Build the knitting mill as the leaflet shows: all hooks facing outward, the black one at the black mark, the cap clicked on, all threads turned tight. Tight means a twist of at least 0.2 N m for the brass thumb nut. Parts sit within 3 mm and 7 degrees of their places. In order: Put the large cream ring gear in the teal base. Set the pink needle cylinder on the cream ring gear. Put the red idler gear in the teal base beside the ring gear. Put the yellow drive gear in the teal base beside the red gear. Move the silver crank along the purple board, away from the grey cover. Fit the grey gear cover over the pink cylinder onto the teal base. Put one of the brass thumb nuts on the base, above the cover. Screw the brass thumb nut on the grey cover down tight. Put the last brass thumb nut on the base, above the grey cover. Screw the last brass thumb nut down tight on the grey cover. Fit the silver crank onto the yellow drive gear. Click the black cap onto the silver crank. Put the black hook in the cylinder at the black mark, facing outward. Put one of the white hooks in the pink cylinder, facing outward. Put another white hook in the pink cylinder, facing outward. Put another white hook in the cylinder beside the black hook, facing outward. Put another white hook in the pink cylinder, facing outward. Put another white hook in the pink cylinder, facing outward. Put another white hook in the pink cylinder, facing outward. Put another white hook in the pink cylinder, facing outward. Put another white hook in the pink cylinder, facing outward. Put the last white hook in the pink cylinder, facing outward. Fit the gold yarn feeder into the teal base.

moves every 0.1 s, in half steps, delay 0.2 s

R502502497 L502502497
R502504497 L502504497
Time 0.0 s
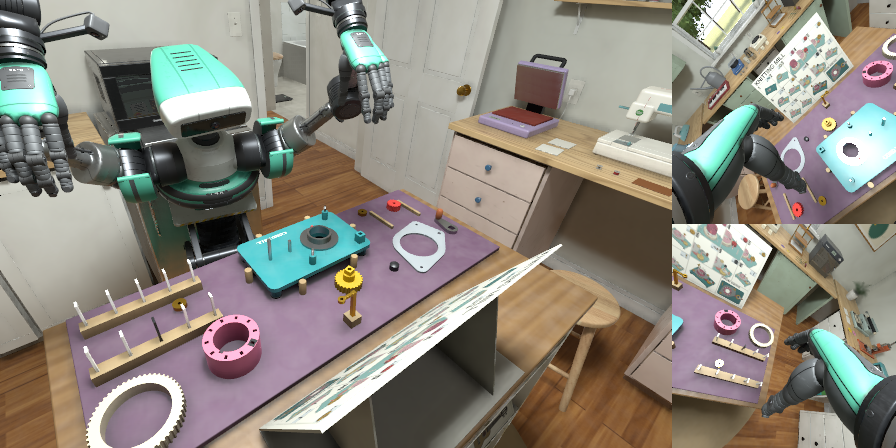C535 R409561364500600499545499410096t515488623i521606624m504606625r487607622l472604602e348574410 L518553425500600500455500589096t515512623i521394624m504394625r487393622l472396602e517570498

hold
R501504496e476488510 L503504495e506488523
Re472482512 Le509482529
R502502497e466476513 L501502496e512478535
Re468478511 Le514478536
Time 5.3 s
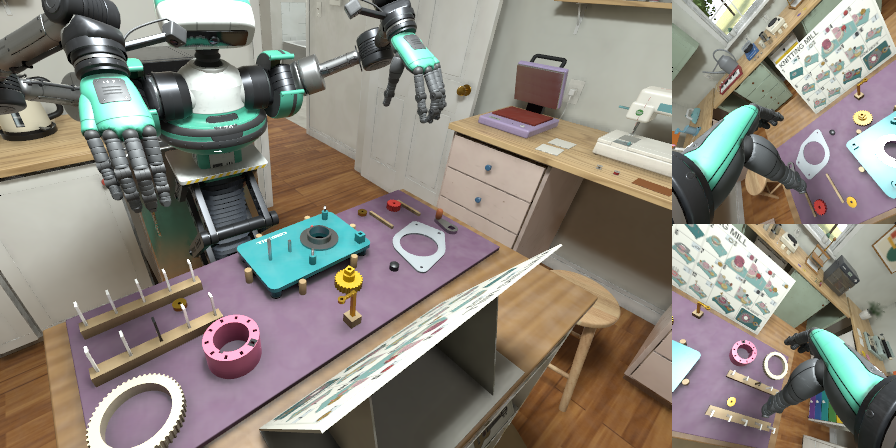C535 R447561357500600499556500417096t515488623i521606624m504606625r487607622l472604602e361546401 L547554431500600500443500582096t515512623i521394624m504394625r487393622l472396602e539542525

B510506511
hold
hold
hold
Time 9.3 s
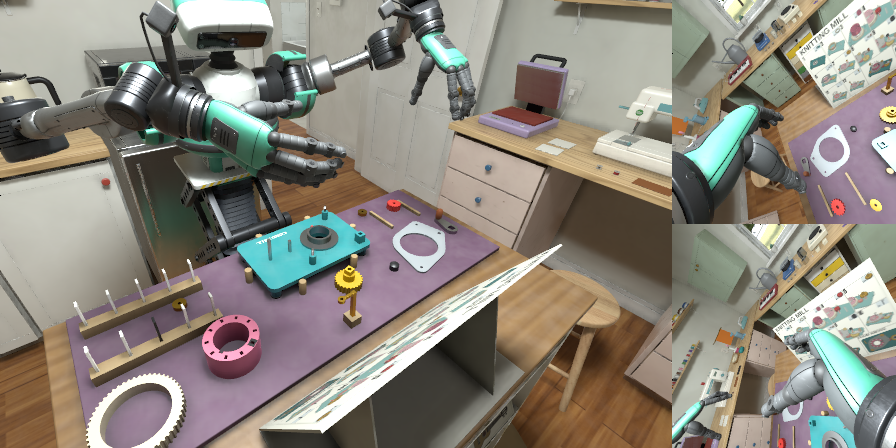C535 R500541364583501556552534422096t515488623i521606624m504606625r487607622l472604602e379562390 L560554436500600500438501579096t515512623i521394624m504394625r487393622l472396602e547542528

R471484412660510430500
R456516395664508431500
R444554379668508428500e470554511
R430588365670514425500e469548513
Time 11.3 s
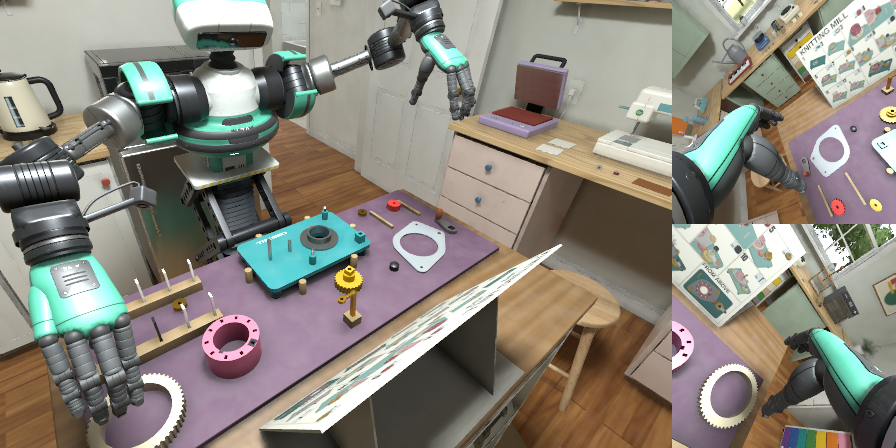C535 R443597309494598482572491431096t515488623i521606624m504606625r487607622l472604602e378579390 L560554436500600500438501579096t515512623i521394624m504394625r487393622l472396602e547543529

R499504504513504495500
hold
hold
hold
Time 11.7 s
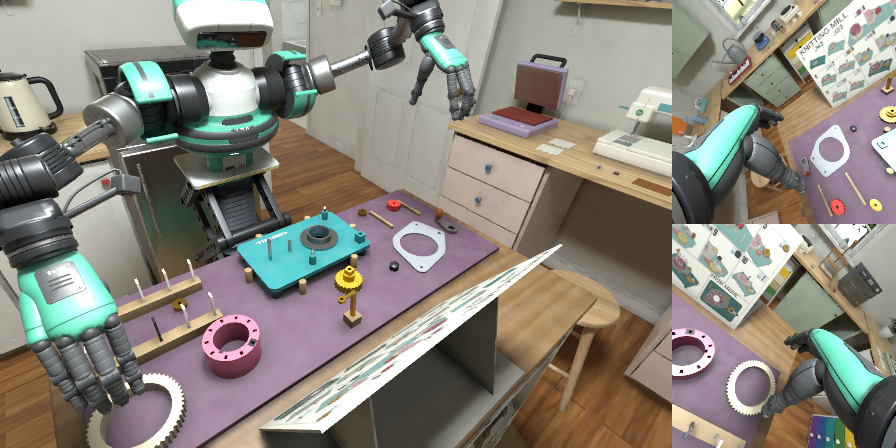C535 R441598314500600499568499427096t515488623i521606624m504606625r487607622l472604602e378578390 L560554436500600500438501579096t515512623i521394624m504394625r487393622l472396602e547543528

hold
hold
R501502491
hold
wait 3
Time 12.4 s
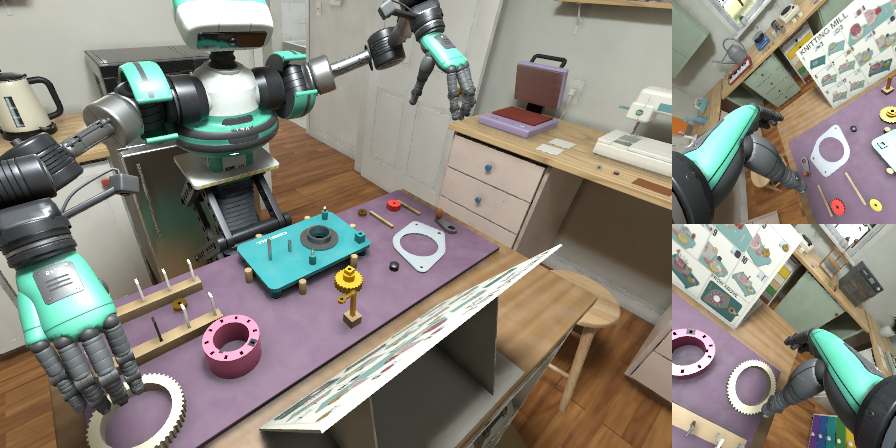C535 R441598313500600499568499427096t515488623i521606624m504606625r487607622l472604602e378578390 L560554436500600500438501579096t515512623i521394624m504394625r487393622l472396602e547542529

R502504494
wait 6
R502512494 L502492497
R502526494 L503486499499502502500
R502548494503500499500 L502502501493508503500
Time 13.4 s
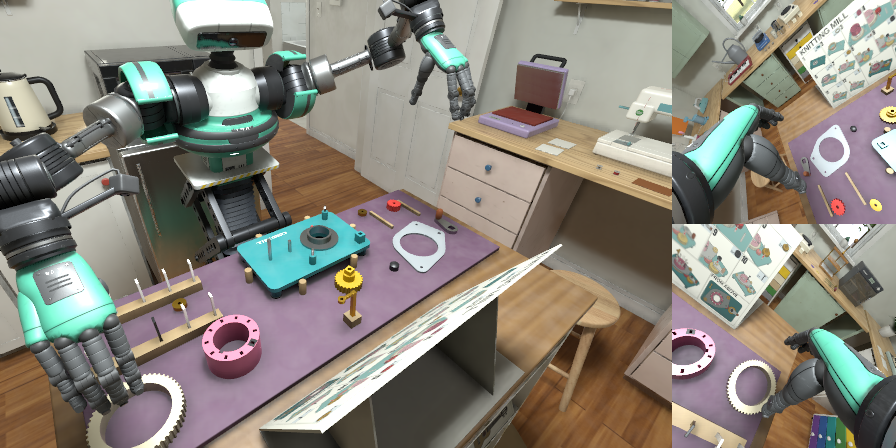C535 R441598314500600499568499427096t515488623i521606624m504606625r487607622l472604602e378578390 L560553436500600500438501579096t515512623i521394624m504394625r487393622l472396602e547542529

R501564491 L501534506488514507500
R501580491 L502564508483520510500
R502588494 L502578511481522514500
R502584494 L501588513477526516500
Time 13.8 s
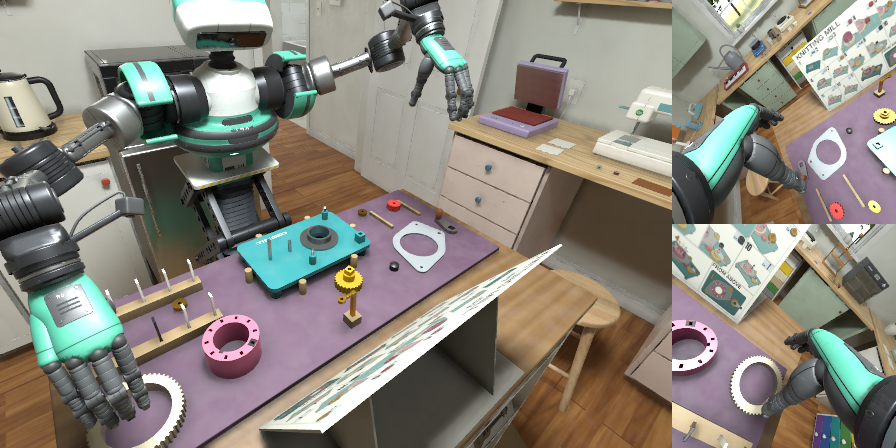C535 R441608313500600500568500427096t515488623i521606624m504606625r487607622l472604602e377581391 L560556437498600494443503582096t515512623i521394624m504394625r487393622l472396602e547545531

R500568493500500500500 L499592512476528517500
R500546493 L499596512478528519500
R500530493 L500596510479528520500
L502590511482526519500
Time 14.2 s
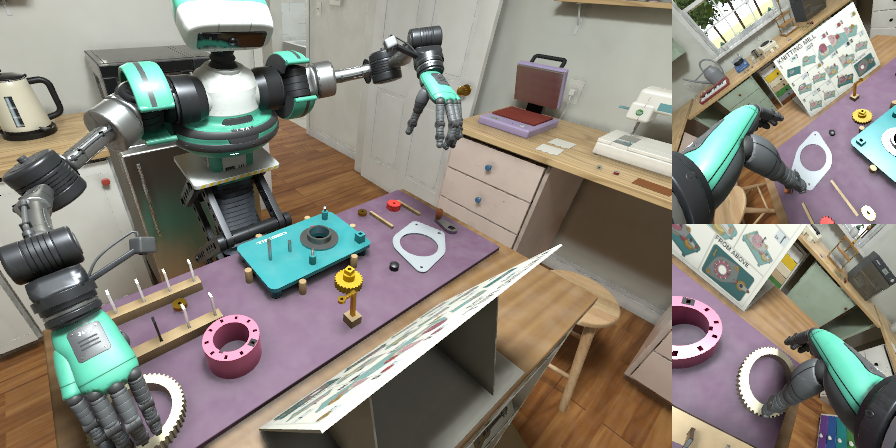C535 R441623313500600500568501427096t515488623i521606624m504606625r487607622l472604602e375586392 L559573439486597480458512590096t515512623i521394624m504394625r487393622l472396602e549557545

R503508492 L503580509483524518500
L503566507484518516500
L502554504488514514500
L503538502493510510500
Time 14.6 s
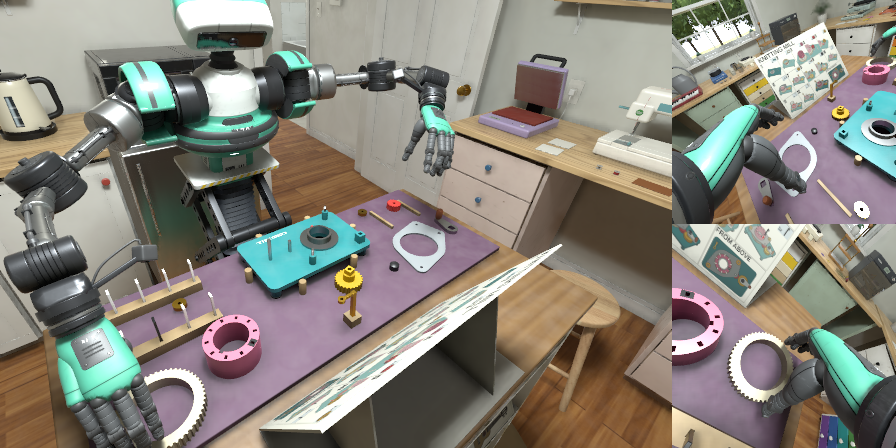C535 R441625313500600500568500427096t515488623i521606624m504606625r487607622l472604602e375588393 L558590442470592473473519594096t515512623i521394624m504394625r487393622l472396602e548566553

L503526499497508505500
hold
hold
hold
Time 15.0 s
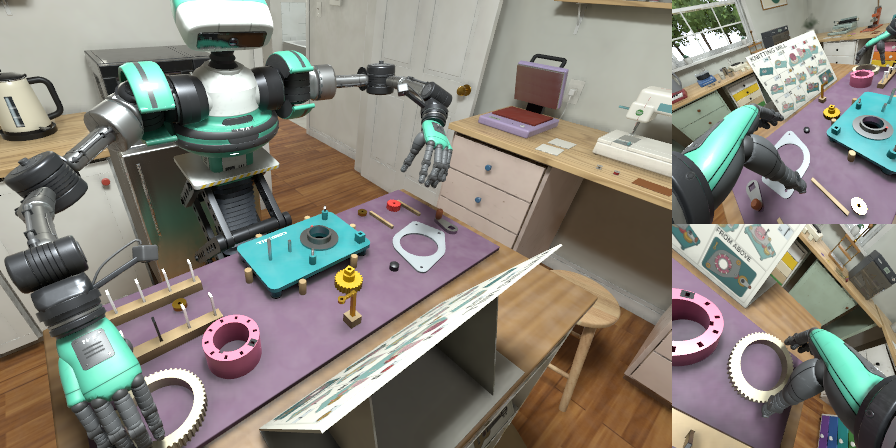C535 R441625313500600500568500427096t515488623i521606624m504606625r487607622l472604602e375588393 L558596442464588471478523595096t515512623i521394624m504394625r487393622l472396602e548568555

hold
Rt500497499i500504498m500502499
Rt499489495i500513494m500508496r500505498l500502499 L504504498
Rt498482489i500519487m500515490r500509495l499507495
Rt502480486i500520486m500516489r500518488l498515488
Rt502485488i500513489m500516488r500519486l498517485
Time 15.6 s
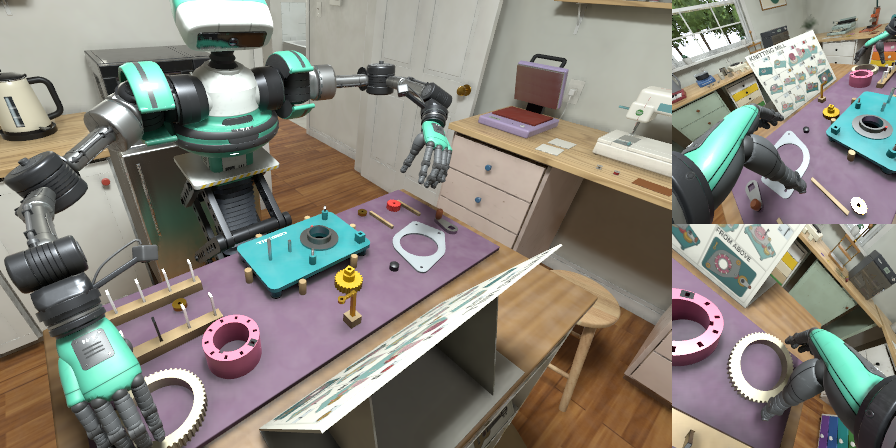C535 R441625313500600500568500427096t514482621i521612622m504611623r487609621l472605602e375588393 L558596442464588471478523595096t515512623i521394624m504394625r487393622l472396602e548569555

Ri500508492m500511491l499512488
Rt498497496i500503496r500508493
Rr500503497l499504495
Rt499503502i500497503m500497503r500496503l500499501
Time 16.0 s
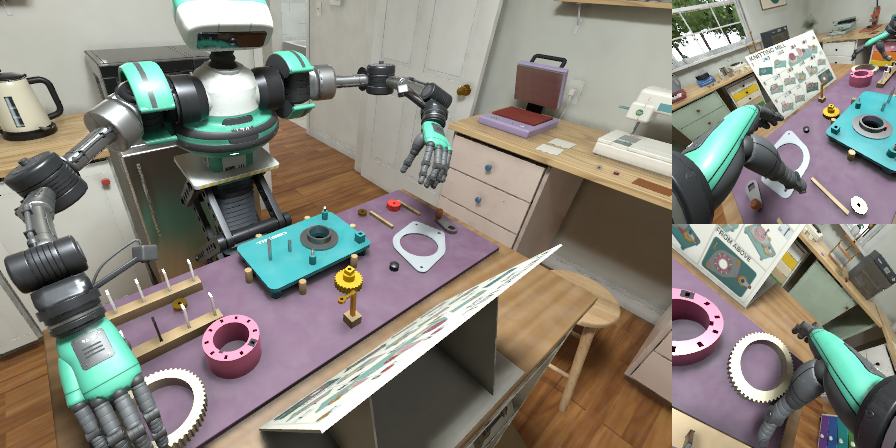C535 R441625313500600500568500427096t516464607i521629608m504629609r487629607l470621588e375588393 L558596442464588471478522595096t515512623i521394624m504394625r487393622l472396602e548569555

R508506496t501505505i500496505m500495505r500494505
R514510500502500501500i500496504l501498502
R525518505t500504504i500496503m500496503r500497503
R529520508501502503500t500502501i500497502m500499501
